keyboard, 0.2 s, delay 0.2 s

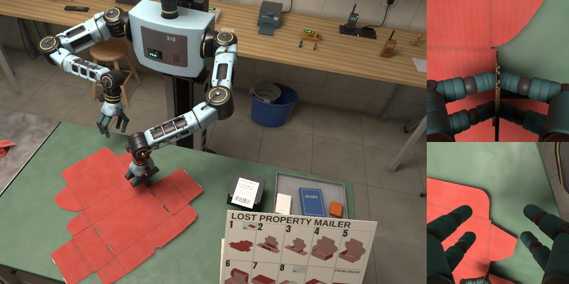R -368 974 937, -11 95 -29, 64 29 71, 57, tips 18 -36 131, 19 37 131, -19 36 131, -19 -36 131. L -222 1026 737, -8 99 11, 74 -2 68, 0, tips 19 6 108, 19 -7 108, -19 -7 108, -19 5 108. Base. Camera 1882, 3 74 67, 100 -5 0

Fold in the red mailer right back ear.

R> d40 f12 w7 q1 j1 L> a21 w16 i3 q13 l1
